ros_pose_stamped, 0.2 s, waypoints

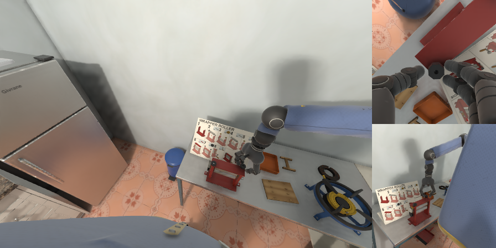R 572 -148 213, 0 0 -100, 69 73 -1, 34, tips 0 -29 177, 15 28 178, -15 28 178. Camera 133 26 879, 66 28 -70, 38 -92 0
pose: {position: {x: 0.5721, y: -0.1481, z: 0.2129}, orientation: {x: -0.370, y: -0.929, z: 0.002, w: 0.002}}
gripper: {position: 0.0343}
thumb: {thumb_x: 0.0000, thumb_y: -0.0288, thumb_z: 0.1765}
index: {index_x: 0.0152, index_y: 0.0283, index_z: 0.1780}
middle: {middle_x: -0.0152, middle_y: 0.0277, middle_z: 0.1781}

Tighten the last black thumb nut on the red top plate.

pose: {position: {x: 0.5731, y: -0.1489, z: 0.2137}, orientation: {x: -0.168, y: -0.986, z: 0.002, w: 0.002}}
gripper: {position: 0.0347}
thumb: {thumb_x: 0.0000, thumb_y: -0.0298, thumb_z: 0.1765}
index: {index_x: 0.0152, index_y: 0.0289, index_z: 0.1787}
middle: {middle_x: -0.0152, middle_y: 0.0279, middle_z: 0.1780}
